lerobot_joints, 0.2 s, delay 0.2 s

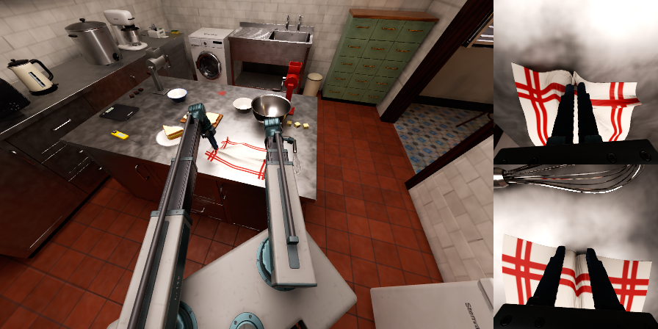R joints 30 42 57 -11 -93 -73, 447 -456 15, -14 -14 -98, -68 73 -1, 32. L joints -26 171 208 14 -94 -111, 707 -216 17, -17 -18 -97, 67 -74 1, 4. Torso joints 658. Camera 26 -37 703, 54 -31 -78, -49 -87 0
{"right_j1.pos": 30.4, "right_j2.pos": 42.3, "right_j3.pos": 56.8, "right_j4.pos": -11.2, "right_j5.pos": -92.9, "right_j6.pos": -73.4, "right_grip.pos": 40, "left_j1.pos": -26.3, "left_j2.pos": 171.2, "left_j3.pos": 207.6, "left_j4.pos": 13.6, "left_j5.pos": -94.5, "left_j6.pos": -110.9, "left_grip.pos": 6, "t1.pos": 658.3}

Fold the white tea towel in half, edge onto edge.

{"right_j1.pos": 27.9, "right_j2.pos": 25.7, "right_j3.pos": 40.1, "right_j4.pos": -16.4, "right_j5.pos": -85.4, "right_j6.pos": -68.4, "right_grip.pos": 0, "left_j1.pos": -25.4, "left_j2.pos": 153.7, "left_j3.pos": 189.8, "left_j4.pos": 16.6, "left_j5.pos": -86.1, "left_j6.pos": -114.1, "left_grip.pos": 8, "t1.pos": 657.7}
